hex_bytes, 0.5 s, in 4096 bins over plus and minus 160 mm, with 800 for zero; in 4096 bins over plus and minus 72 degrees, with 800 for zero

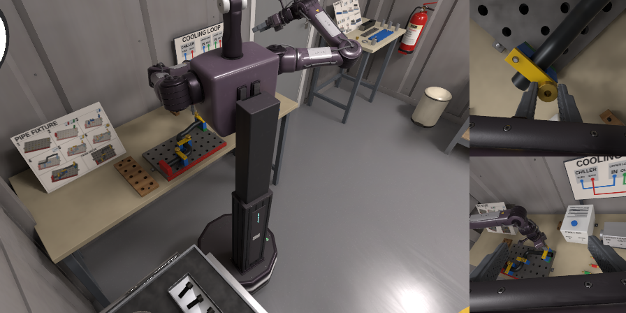R 119 559 1463, -85 50 16, 36 33 87, 110. L -218 1007 1387, 0 100 0, -99 0 14, 27. Base. Camera 1126, 0 70 71, 100 0 0

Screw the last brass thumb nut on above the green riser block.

8008008008008008000008047F98057FC804E9AD5F800800800
